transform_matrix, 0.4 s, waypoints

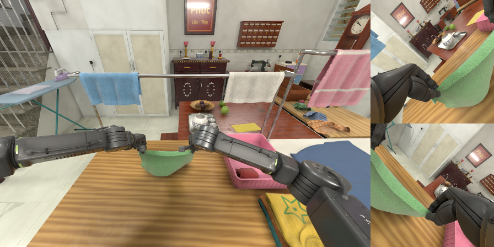R 595 -31 958, 15 3 -99, 97 18 15, 0, tips 12 33 104, 16 47 105, 3 44 106, -10 40 102, -23 41 92. L 596 190 958, 16 -3 -99, -98 13 -16, 1, tips 14 -30 105, 19 -43 106, 7 -44 107, -10 -38 102, -24 -40 92. Base. Head 0 32. Camera 144 1 1382, 85 0 -53, 0 -100 0
right matrix: -0.179 0.973 0.147 0.595 0.984 0.176 0.031 -0.031 0.004 0.150 -0.989 0.958; gripper: 0.000; thumb: 0.012 0.033 0.104; index: 0.016 0.047 0.105; middle: 0.003 0.044 0.106; ring: -0.010 0.040 0.102; little: -0.023 0.041 0.092
left matrix: -0.130 -0.979 0.155 0.596 -0.991 0.128 -0.026 0.190 0.005 -0.157 -0.988 0.958; gripper: 0.001; thumb: 0.014 -0.030 0.105; index: 0.019 -0.043 0.106; middle: 0.007 -0.044 0.107; ring: -0.010 -0.038 0.102; little: -0.024 -0.040 0.092
base: 0.000 0.000 0.000
head: 0.001 0.557

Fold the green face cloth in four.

right matrix: -0.179 0.966 0.188 0.575 0.984 0.175 0.035 -0.026 0.001 0.192 -0.981 1.019; thumb: 0.017 0.063 0.087; index: 0.017 0.031 0.098; middle: 0.004 0.035 0.101
left matrix: -0.130 -0.972 0.195 0.575 -0.991 0.126 -0.035 0.194 0.010 -0.198 -0.980 1.019; gripper: 0.000; thumb: 0.017 -0.065 0.087; index: 0.015 -0.024 0.096; middle: 0.004 -0.032 0.100; ring: -0.010 -0.039 0.102
head: 0.001 0.559
